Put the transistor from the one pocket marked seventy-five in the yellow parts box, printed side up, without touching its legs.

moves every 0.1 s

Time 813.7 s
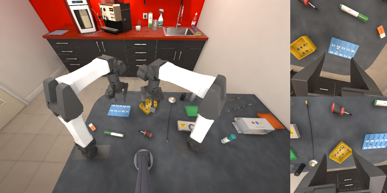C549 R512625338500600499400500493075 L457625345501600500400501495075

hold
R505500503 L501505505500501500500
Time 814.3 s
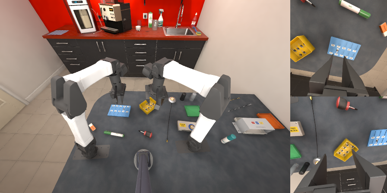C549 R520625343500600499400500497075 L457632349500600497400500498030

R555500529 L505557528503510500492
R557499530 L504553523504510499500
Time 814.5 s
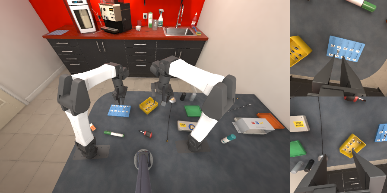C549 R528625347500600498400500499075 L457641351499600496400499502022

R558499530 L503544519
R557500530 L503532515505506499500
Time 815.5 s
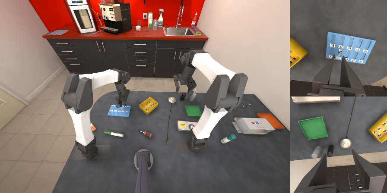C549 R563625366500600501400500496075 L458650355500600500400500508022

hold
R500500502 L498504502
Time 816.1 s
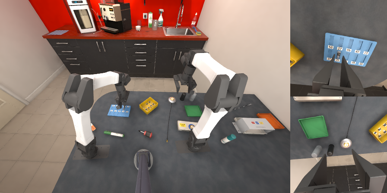C549 R564625366500600501400500494075 L457655355499600500400499507022

L499520508505497502500
L501516508504497501500
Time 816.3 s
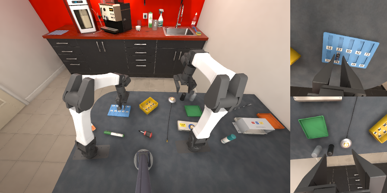C549 R564625366500600501400500494075 L457657355498600501400498506022

hold
L501506506
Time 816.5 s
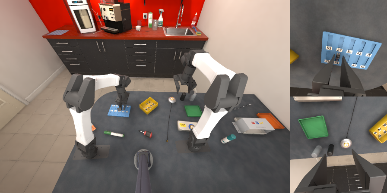C549 R564625366500600501400500494075 L457659356498600502400498505022

hold
L500503503
hold
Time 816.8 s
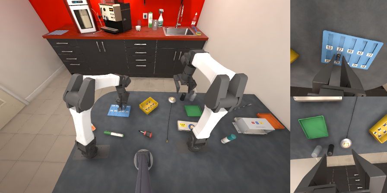C549 R564625366500600501400500494075 L457659357498600503400498504022

L500505502
L499508502501499501500
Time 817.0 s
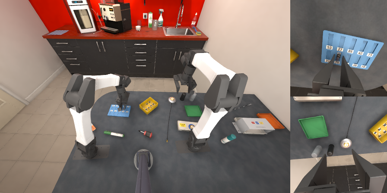C549 R564625366500600501400500494075 L457659357498600503400498504022

L499509502
L500509502
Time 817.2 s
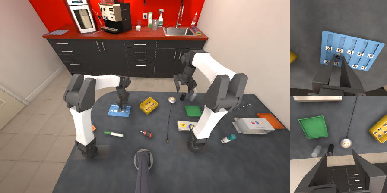C549 R564625366500600501400500494075 L457660356498600502400498504022

L500506503
L500506503501499501497
hold
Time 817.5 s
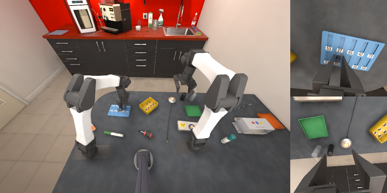C549 R564625366500600501400500494075 L457661356498600502400498505022

hold
L500505503501499501497
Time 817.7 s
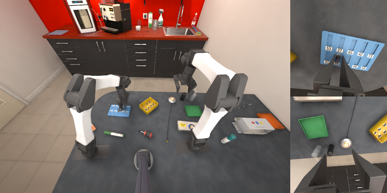C549 R564625366500600501400500494075 L457661356497600502400497505020

hold
L500505503501499501497
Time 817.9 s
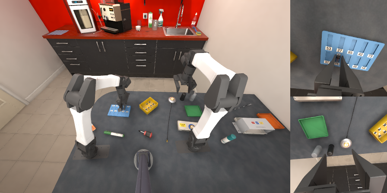C549 R564625366500600501400500494075 L457661356497600502400497505017

hold
L500505503501499501497
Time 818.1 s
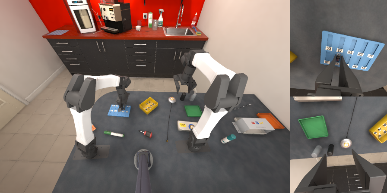C549 R564625366500600501400500494075 L457661356497600502400497505015

hold
L499505503501499501497
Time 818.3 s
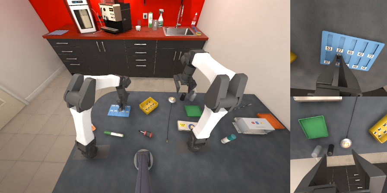C549 R564625366500600501400500494075 L457661356497600502400497505012

hold
L499505503501499501497
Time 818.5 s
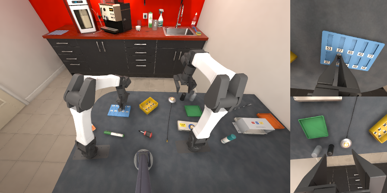C549 R564625366500600501400500494075 L457661356497600502400497504009

hold
L500505503
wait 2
L499500502
L500493500
L502484500501503500500
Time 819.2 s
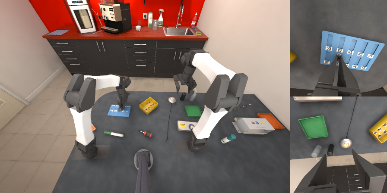C549 R564625366500600501400500494075 L457660356497600503400497504009

L507474501501507500500
L517465502500513501500
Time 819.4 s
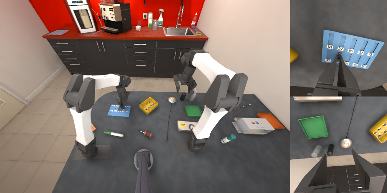C549 R564625366500600501400500494075 L458658357498600504400498506009

L527461502499519501500
L537464501497523502500
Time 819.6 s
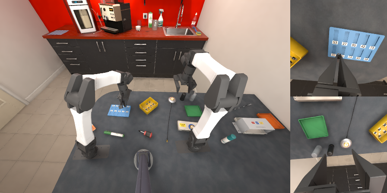C549 R564625366500600501400500494075 L463652359500600507401499513009

L542472499496524503500
L545479498495525504500
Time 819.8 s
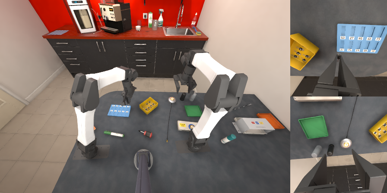C549 R564625366500600501400500494075 L471647361501600508403499524009

L547485497495525505500
L548491498496525504500
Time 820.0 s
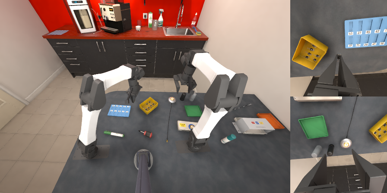C549 R564625366500600501400500494075 L479644362502600508407499536009

L547496497496525504500
L541502497498523503500
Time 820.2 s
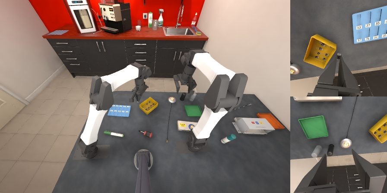C549 R564625366500600501400500494075 L488643363502600508411498546009

L534507496499520502500
L522511495499516503500
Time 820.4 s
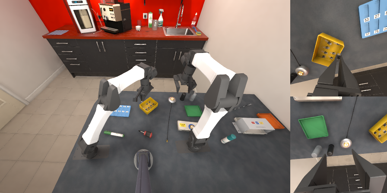C549 R564625366500600501400500494075 L495643364503600508417498555009

L513513497498512503500
L506511499
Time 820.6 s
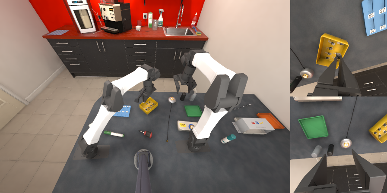C549 R564625366500600501400500494075 L498645363503600508421498561009

hold
hold
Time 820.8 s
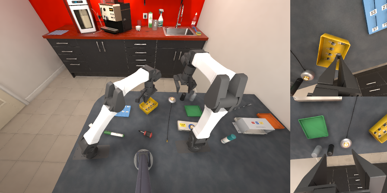C549 R564625366500600501400500494075 L499647363502600507422497563009

hold
L499511497497500502500
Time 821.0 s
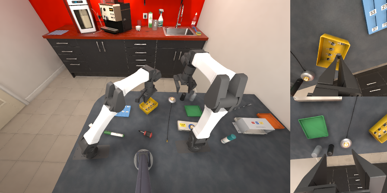C549 R564625366500600501400500494075 L499647363502600507423497563009

L500521495495498503500
L502531496495497503500
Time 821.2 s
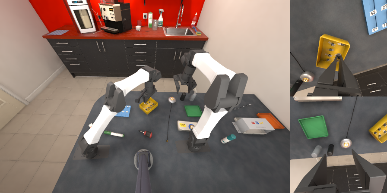C549 R564625366500600501400500494075 L499648363501600506423497563009

L504535498496496502500
L505530501
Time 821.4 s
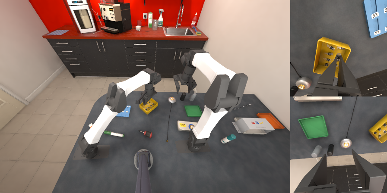C549 R564625366500600501400500494075 L499653362498600502422497562009

L507522504
L507516504
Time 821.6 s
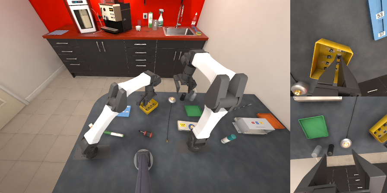C549 R564625366500600501400500494075 L499657362497600501421497562009

L506512504501499497500
L504509502
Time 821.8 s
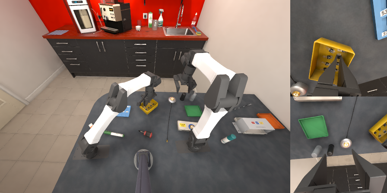C549 R564625366500600501400500494075 L499659362498600502421497561009

hold
hold
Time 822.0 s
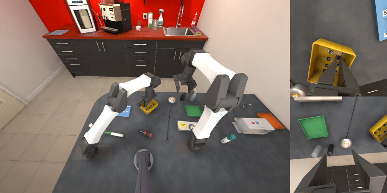C549 R564625366500600501400500494075 L499660362498600502421497561009

L504502502501499498507
hold
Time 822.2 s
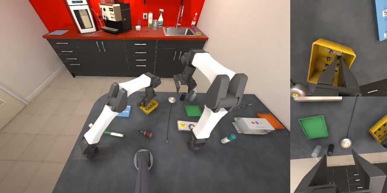C549 R564625366500600501400500494075 L499660362498600502421497561016

hold
hold
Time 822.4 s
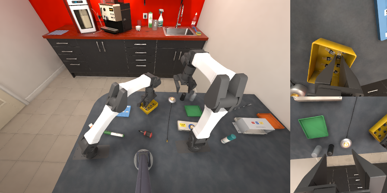C549 R564625366500600501400500494075 L500660362499600502421498561016

L503499501
L501494499
L500487498
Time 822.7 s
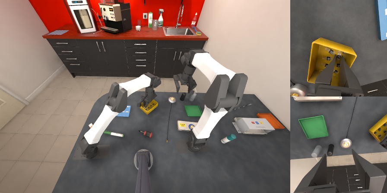C549 R564625366500600501400500494075 L500660363499600502421498561016

L500476498
L500465497501500498500
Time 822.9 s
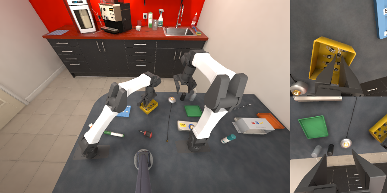C549 R564625366500600501400500494075 L500657363500600504421498561016

L497452495503500496500
L492443490504500495500
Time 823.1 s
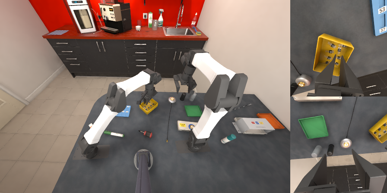C549 R564625366500600501400500494075 L500651363502600506421498561016

L485440484504499495500
L480445479502499497540
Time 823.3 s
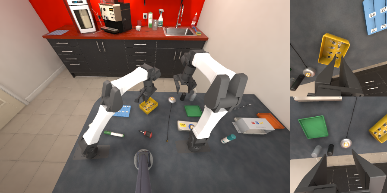C549 R564625366500600501400500494075 L499641361506599510421499561016

L478458477500500499540
L479471477499500500540
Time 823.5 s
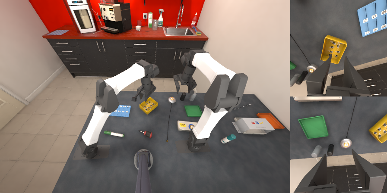C549 R564625366500600501400500494075 L495634358507599510421499561049

L484483482498500501537
hold
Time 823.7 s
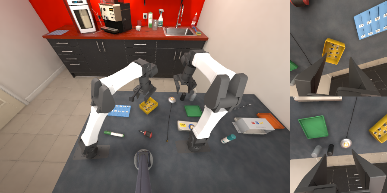C549 R564625366500600501400500494075 L493632356506599510421499561067

hold
hold
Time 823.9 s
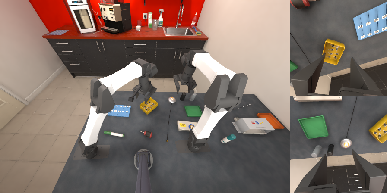C549 R564625366500600501400500494075 L492632355506599509421499561075

hold
hold
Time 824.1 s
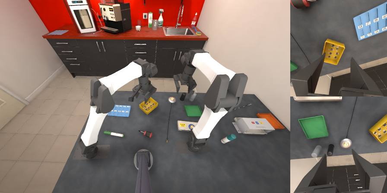C549 R564625366500600501400500494075 L492632355506599509421499561075

hold
hold
